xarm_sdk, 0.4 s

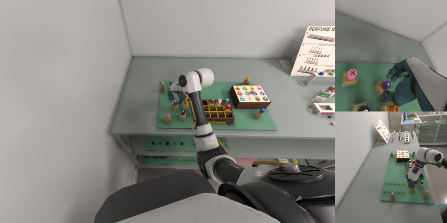R 516 -199 86, 0 0 -100, 82 57 0, 27, tips 15 26 124, 23 68 126, 6 68 125, -10 40 66, -22 39 60. Base. Camera 67 -24 642, 57 -16 -81, -28 -96 0
arm.set_servo_cartesian([516.2, -198.9, 86.0, -179.9, 0.0, 124.9])
arm.set_gripper_position(238)
arm.move_thumb(14.8, 25.8, 124.4)
arm.move_index(23.4, 67.9, 125.8)
arm.move_middle(6.2, 67.5, 125.1)
arm.move_ring(-10.3, 40.0, 66.0)
arm.move_little(-21.7, 38.7, 59.8)
base.move(0.0, 0.0, 0.0)

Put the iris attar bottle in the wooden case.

arm.set_servo_cartesian([516.5, -199.0, 74.8, -180.0, 0.2, 124.9])
arm.set_gripper_position(243)
arm.move_thumb(15.0, 25.4, 124.4)
arm.move_index(23.4, 68.1, 125.8)
arm.move_middle(6.2, 67.7, 125.1)
arm.move_little(-21.5, 38.7, 59.8)
base.move(0.1, 0.1, 0.0)
